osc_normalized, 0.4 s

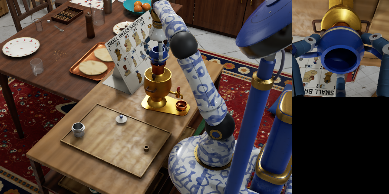R 454 -266 295, 0 -1 -100, 41 91 -1, 81, tips 0 -48 146, 43 25 147, -41 25 147. Base. Camera -138 959 1209, 36 -67 -65, -88 -48 0

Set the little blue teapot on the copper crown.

[-0.001, 0.003, -0.022, 0.000, 0.000, 0.000, 0.07, 0.000, 0.000, 0.000, 0.000, 0.000, 0.000, 0.000, 0.000, 0.000, 0.000, 0.000, 0.000]
